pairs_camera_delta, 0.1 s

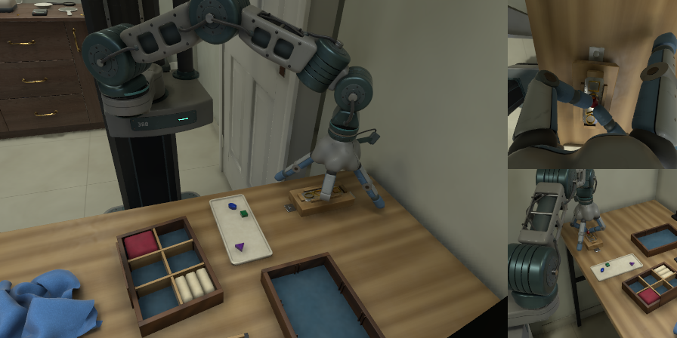R 173 57 770, -7 81 59, -34 53 -77, 8, tips 0 -13 128, 120 0 142, 0 14 128, -119 0 143. Camera 512, 6 -81 -59

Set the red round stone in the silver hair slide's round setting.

position x=+0 y=+3 z=+2 rotation rx=+0.0 ry=+0.0 rz=-0.1 grip=-3 thumb thumb_x=+0 thumb_y=+1 thumb_z=-1 index index_x=+0 index_y=+0 index_z=+0 middle middle_x=+0 middle_y=-2 middle_z=-2 ring ring_x=+0 ring_y=+0 ring_z=+0
